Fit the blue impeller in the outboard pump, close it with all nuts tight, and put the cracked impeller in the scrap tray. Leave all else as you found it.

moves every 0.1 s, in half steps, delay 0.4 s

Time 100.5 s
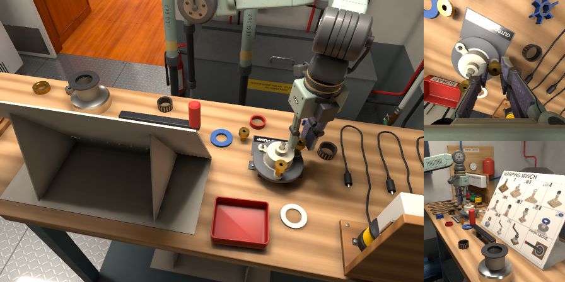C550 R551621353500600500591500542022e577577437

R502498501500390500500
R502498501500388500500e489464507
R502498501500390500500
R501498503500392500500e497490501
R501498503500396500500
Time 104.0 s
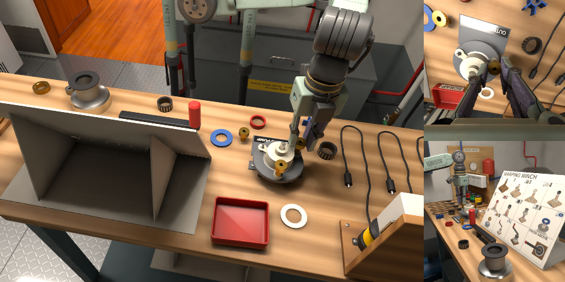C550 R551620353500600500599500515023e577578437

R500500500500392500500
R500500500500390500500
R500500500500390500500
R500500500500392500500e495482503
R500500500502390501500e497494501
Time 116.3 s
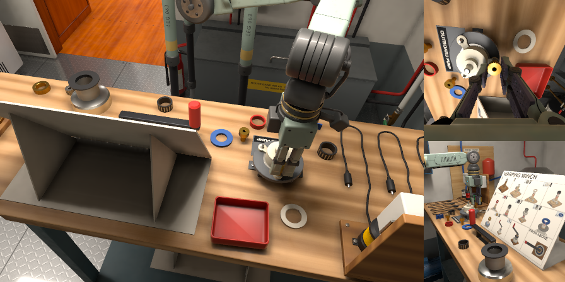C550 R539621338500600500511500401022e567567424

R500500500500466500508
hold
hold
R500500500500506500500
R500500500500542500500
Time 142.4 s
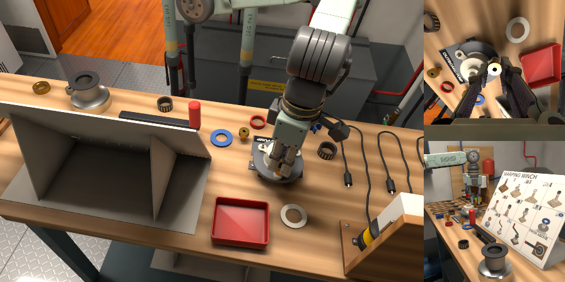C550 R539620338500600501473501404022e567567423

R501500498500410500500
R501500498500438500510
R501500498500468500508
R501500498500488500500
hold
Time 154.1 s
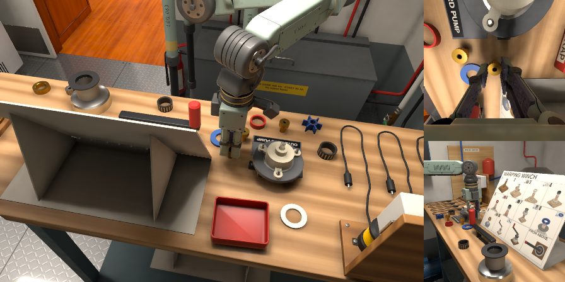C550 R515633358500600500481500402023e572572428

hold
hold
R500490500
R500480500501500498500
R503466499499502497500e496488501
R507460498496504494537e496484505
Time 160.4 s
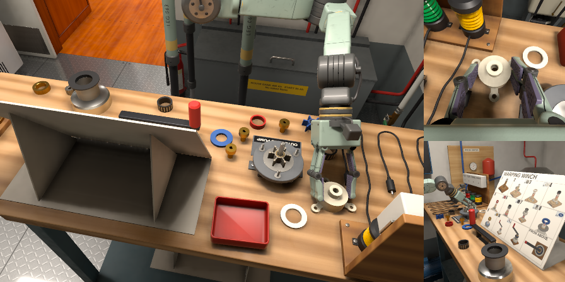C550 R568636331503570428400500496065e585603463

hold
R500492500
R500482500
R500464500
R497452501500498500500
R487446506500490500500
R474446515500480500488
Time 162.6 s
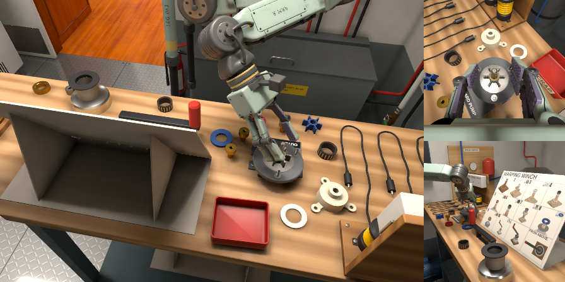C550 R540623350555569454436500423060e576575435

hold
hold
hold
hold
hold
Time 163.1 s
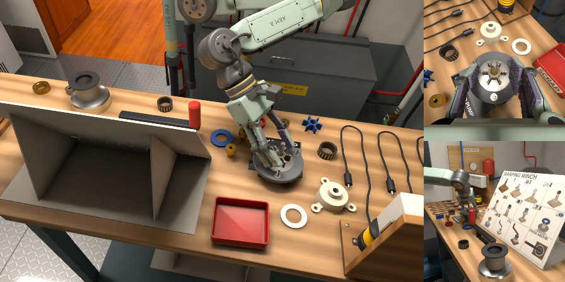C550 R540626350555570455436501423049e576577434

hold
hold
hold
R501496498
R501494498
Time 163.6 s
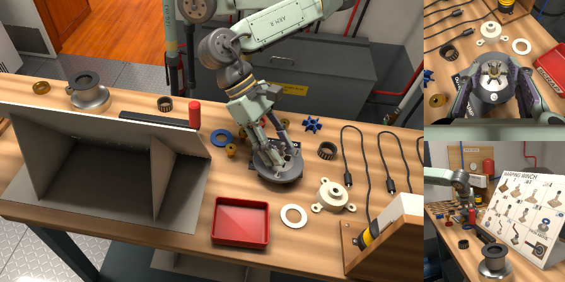C550 R540626350555570455436501423047e576577434

R501486498
R500478500498500499500
R500470500
R500466500
R500462500
R500458500
R500452500
R498444499500502500500
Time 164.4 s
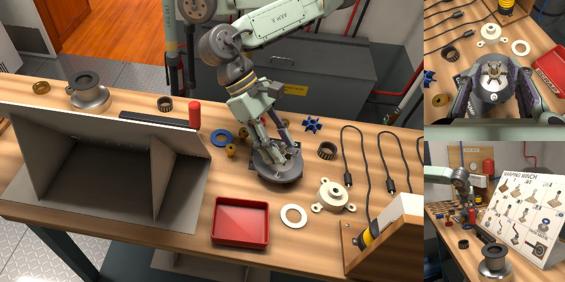C550 R540623350555570455436500423047e575575435

R495446490500508500500
R488458479500516500500
R477482459500530500500
R469504446500542500500
R462526435500552500500
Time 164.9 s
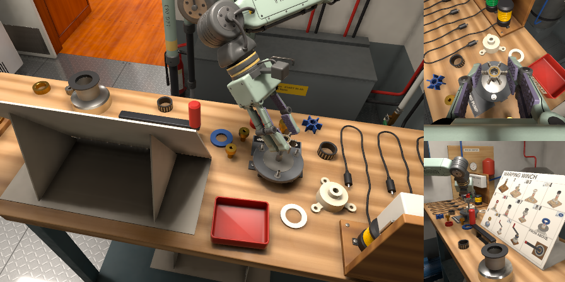C550 R539611349555570454435500424047e574570437

R459538432498556499500
R460546430498556499500
R458550430497556501500
R459550432499554502500
R460552435500554500500
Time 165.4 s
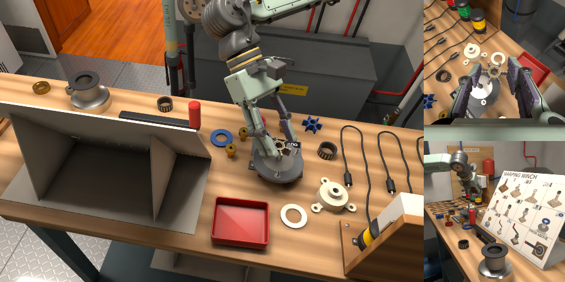C550 R533609339540570441417501444047e575573436

R464558442500550500500
R469564452497540501500
R477556467497528501500
R487542481500516500500
R494524492500508500500
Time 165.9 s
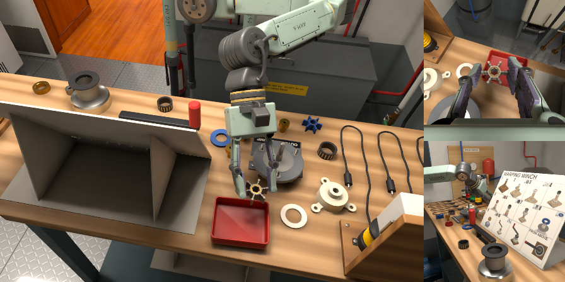C550 R522622320506570429400501492047e577589431

hold
hold
hold
R499502502502502501500
R499506502
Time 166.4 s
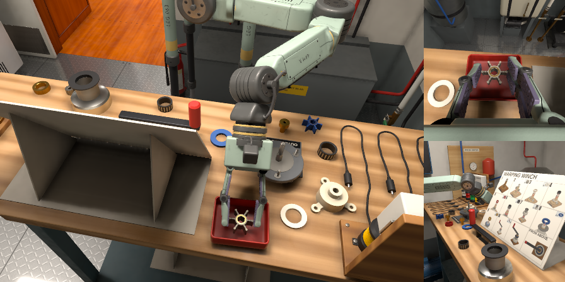C550 R518632314493570429401500510047e577596430

R501510503
R501514503
R501512503
R500510500
hold
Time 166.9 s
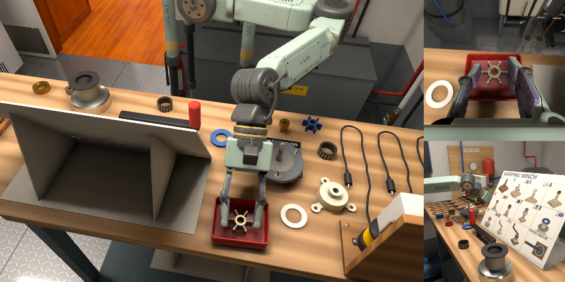C550 R518633314492570429401500511047e577597430

R500502500500500500510
R500500500500500500507
hold
hold
hold
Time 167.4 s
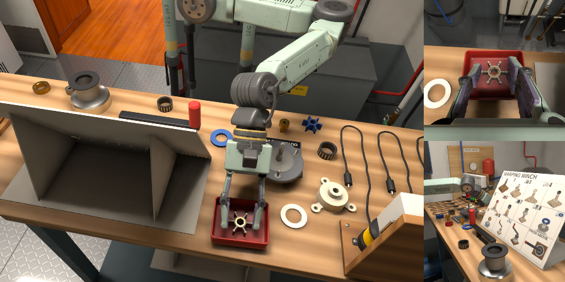C550 R518636314492570429401500511049e577598430

hold
R500492500e501488503
R500482500
R500464500
R501454503500498500500
R509446511500490500500
R519448525500480500506
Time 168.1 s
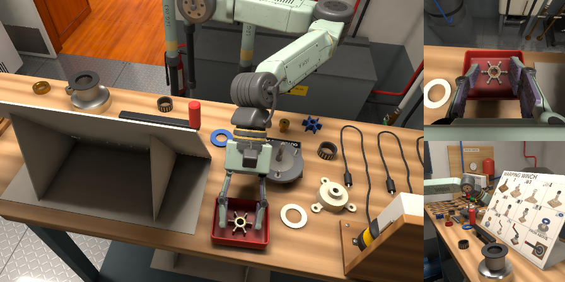C550 R518634314492570429401500511054e577596430

R533454542502466501500
R541458555502456501500
R546462565500448500500
R547464568500446500500
R549466568502446501500
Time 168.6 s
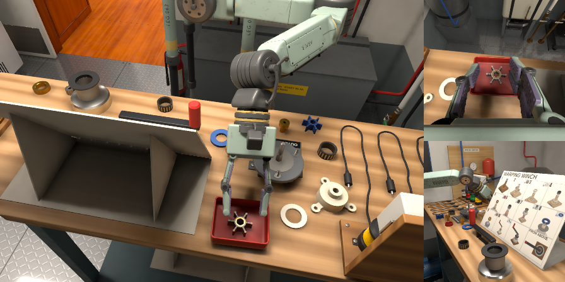C550 R520624317497570429400500505055e577590432

R551464569502444501500e490444518
R549466568502444501500
R549466568502444501500
R551470571502444501500
R550476573502444501500
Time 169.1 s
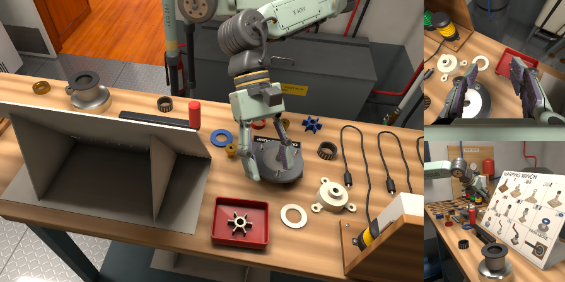C550 R532614333526570434407499462060e578579438

R550494573503444499500
R551514571503444499500
R551538571502442501500
R548554572501442503500e500496506
R546564572502444501500e498486512
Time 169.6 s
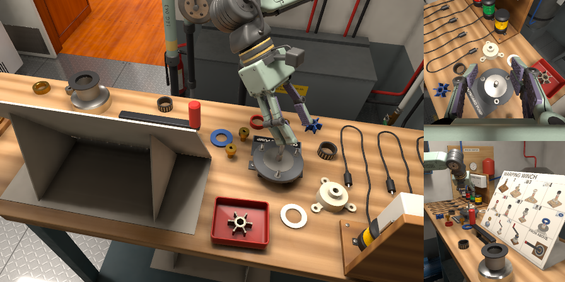C550 R546605352555571456439499421060e575567443

R548566572502444501500e499492510
R547566570502446501500e503504509
R541558562501452503500e505506510
R533544548501462503500e503506509
R521528532500474500500
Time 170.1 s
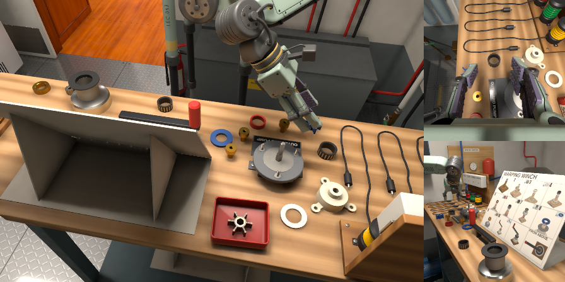C550 R558617370569571488484499401060e575565446

R510514516500488500500
hold
hold
hold
R500504500501500503500
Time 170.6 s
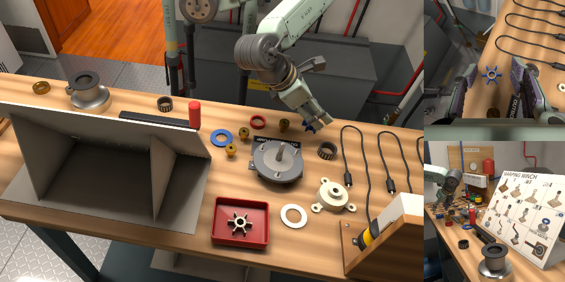C550 R567628382568572511516500401060e576567448

R499508502500500506500
R499516502499500508500
R500524500499500510500
R498530499e504508501
R500528500e499496497
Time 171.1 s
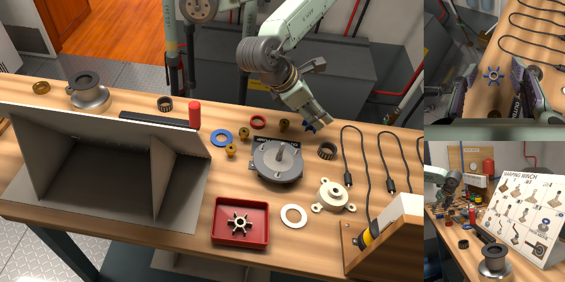C550 R567629383567573512518500402060e577568448

R500520500e495486496
R500512500e494484498
Re496488501
hold
hold
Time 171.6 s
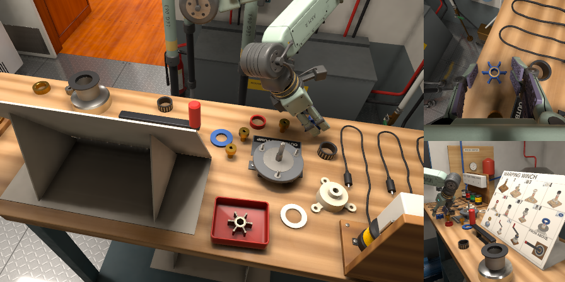C550 R567636383564576512518501402060e577568449

R500500500499500502479
hold
hold
hold
hold
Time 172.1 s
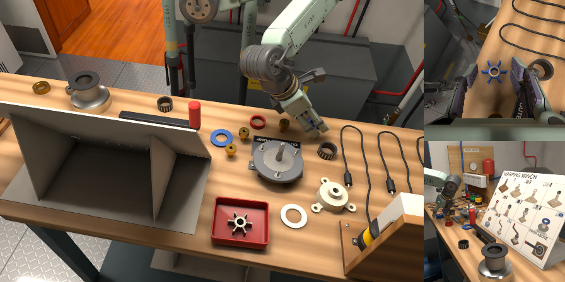C550 R567636383563576512518501402060e577567449

hold
hold
hold
hold
hold
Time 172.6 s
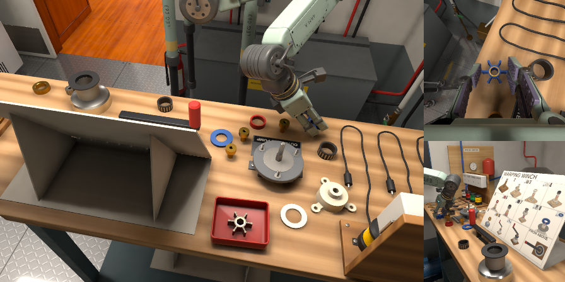C550 R567636383563577512518500402047e577567449

R500492500
R499482497
R491464489500508500500e497492501
R482450477501518498500e497492497
R469440460501530498500e497498489
R457438444500542500500e494494481
R447434430500550500500e495500475
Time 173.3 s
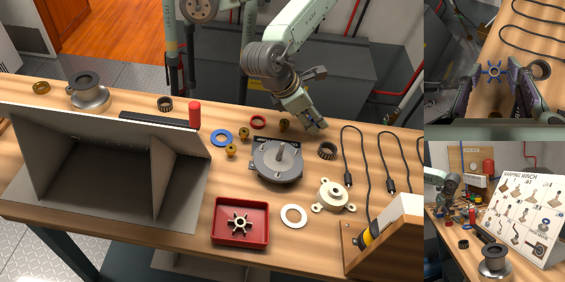C550 R566633382563577510516500401047e576566449

R446434428498552499500e493496477
R443440429500554500500e492494479
R443446429500554500500
R445466430498552499500
R448486433498550499500e502522475
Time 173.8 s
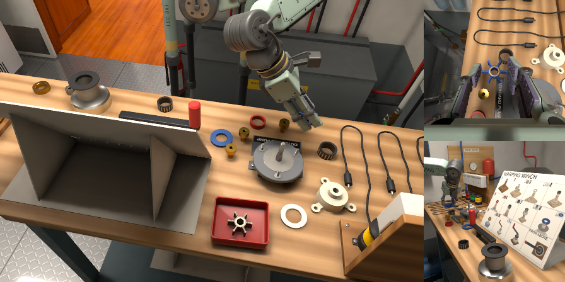C550 R555616368563577487480501402047e575565444

R460502449500540500500e507532479
R473508466500526500500
R488508484497512501500
hold
hold
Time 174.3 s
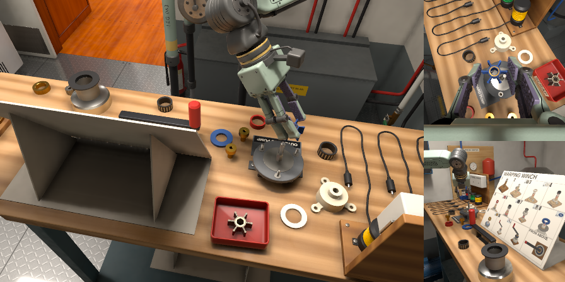C550 R541609351552577462440501420047e574567438

hold
R497502501
R497504501
R499508502
R499514502
R499522502
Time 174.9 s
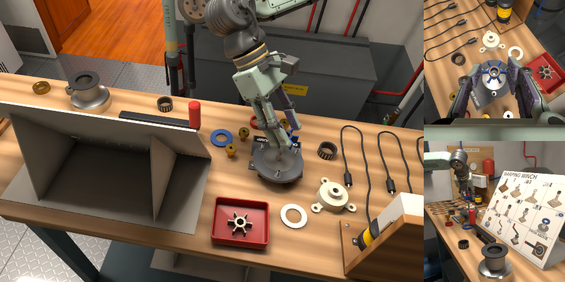C550 R540610349549577459436500423047e574569438

R500528500
R500534500
R500536500
R500534500
R500528500
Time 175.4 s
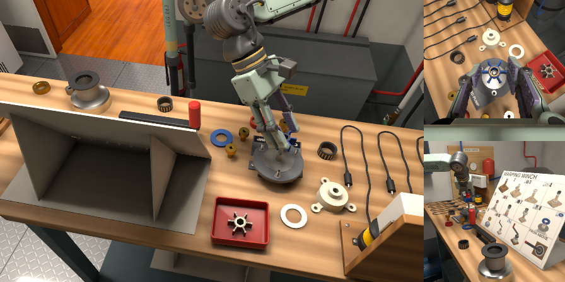C550 R540613350549577459436500423047e575570438

R500524500
R500520500
R500518500
R500522500
R500524500504500501500
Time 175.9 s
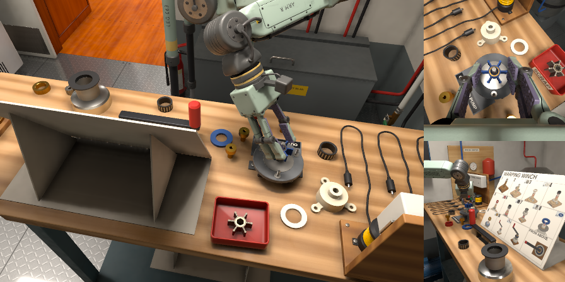C550 R540621350549576459436500423047e575573437

R500524500
R500526500
R500528500
R500530500
R500528500
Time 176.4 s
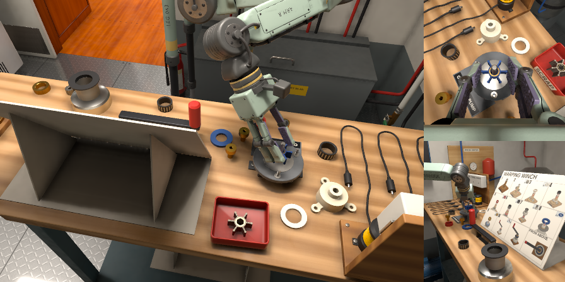C550 R540624350550576458436500423047e576574436

R500524500
R500522500
R500514500
R500506500
R500500500
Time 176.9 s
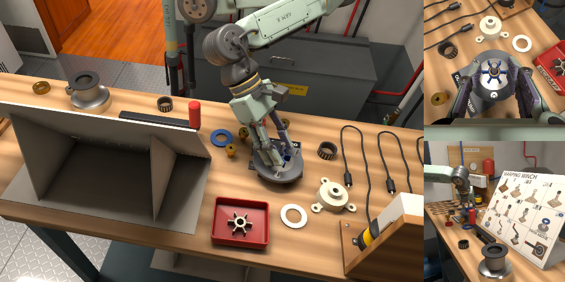C550 R540626350551575458436500423047e576575436

R500496500
hold
hold
hold
R499500502500500500510
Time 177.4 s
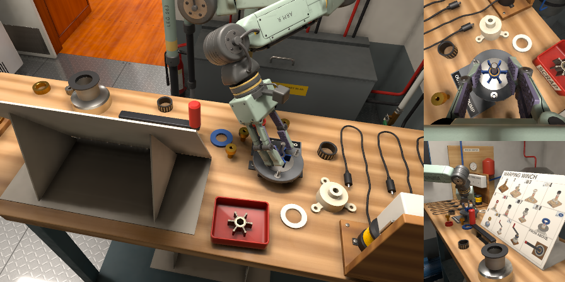C550 R540626350550576459436500423047e576575436

R499500502500500500509
hold
R500500500
hold
hold
R500492500
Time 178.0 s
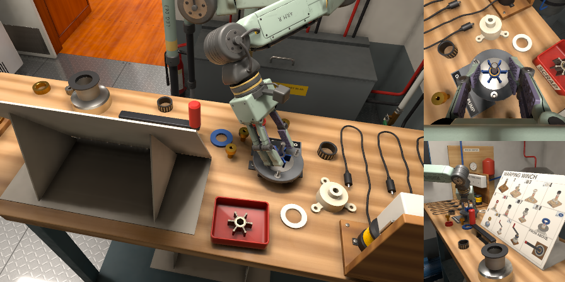C550 R540626350549576459436500423057e576575436

R500480500
R503464499500504500500
R508456494500508500516
R524456485499520497500
R542468474497534497500
R558486462495546496500
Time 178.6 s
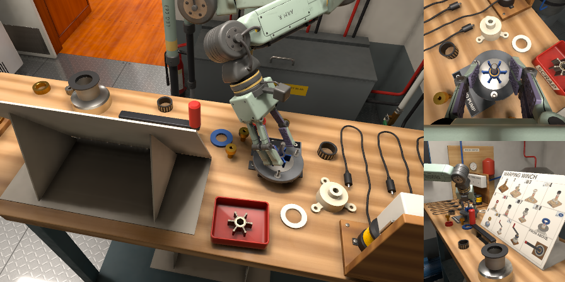C550 R540623350549577459436500423056e576574437

R566506458495554496500
R569524455493560496500
R569536455492560498500
R566544458492558498500
R561544461492552498500
